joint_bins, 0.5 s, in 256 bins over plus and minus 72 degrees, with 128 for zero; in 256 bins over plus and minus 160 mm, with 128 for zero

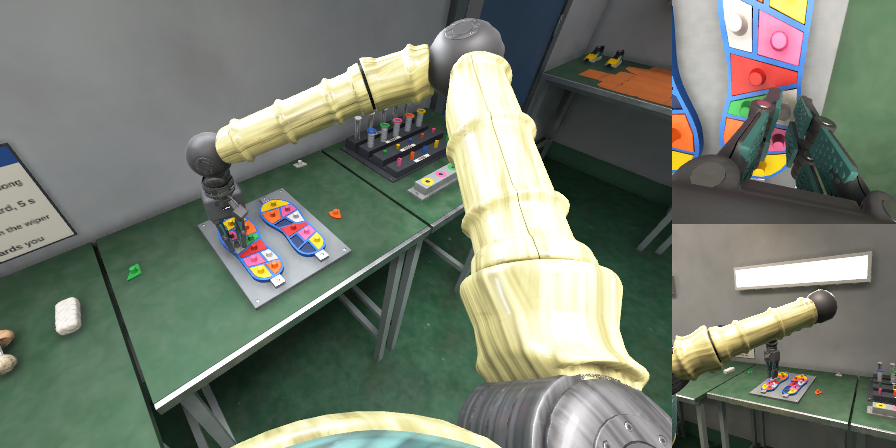R joints 111 38 58 107 -78 -68 -113, 721 -140 911, -1 0 -100, 9 100 0, 16. Torso joints 628. Base. Camera 120 -46 1482, 61 -39 -69, -54 -84 0

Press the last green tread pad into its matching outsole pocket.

129 110 130 116 137 128 190 57 129 128 128 128
